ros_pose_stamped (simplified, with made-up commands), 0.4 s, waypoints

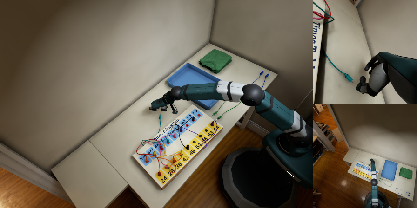R 548 -548 74, -12 -17 -98, 84 -54 0, 11, tips 17 28 107, 18 66 108, 6 43 74. Base. Camera 826 134 1098, -22 -57 -79, -89 46 -8
pose: {position: {x: 0.5477, y: -0.5483, z: 0.0737}, orientation: {x: 0.874, y: 0.475, z: -0.093, w: 0.050}}
gripper: {position: 0.0114}
thumb: {thumb_x: 0.0172, thumb_y: 0.0283, thumb_z: 0.1066}
index: {index_x: 0.0177, index_y: 0.0661, index_z: 0.1078}
middle: {middle_x: 0.0059, middle_y: 0.0433, middle_z: 0.0742}
base: {forward: 0.0000, left: 0.0000, turn_left: 0.000}

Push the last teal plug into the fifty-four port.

pose: {position: {x: 0.5483, y: -0.5452, z: 0.0264}, orientation: {x: 0.847, y: 0.513, z: -0.122, w: 0.076}}
gripper: {position: 0.0118}
thumb: {thumb_x: 0.0173, thumb_y: 0.0280, thumb_z: 0.1067}
index: {index_x: 0.0176, index_y: 0.0662, index_z: 0.1079}
middle: {middle_x: 0.0059, middle_y: 0.0435, middle_z: 0.0740}
